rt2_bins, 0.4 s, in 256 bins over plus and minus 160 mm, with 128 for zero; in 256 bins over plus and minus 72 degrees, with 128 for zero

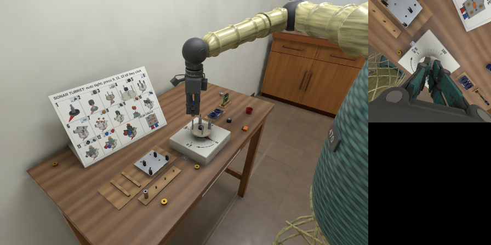R 568 -321 186, 0 0 -100, 24 -97 0, 8. Base. Camera 334 357 648, 30 -75 -59, -93 -37 0

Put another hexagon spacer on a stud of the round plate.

0 128 127 119 128 128 128 255 128 128 128
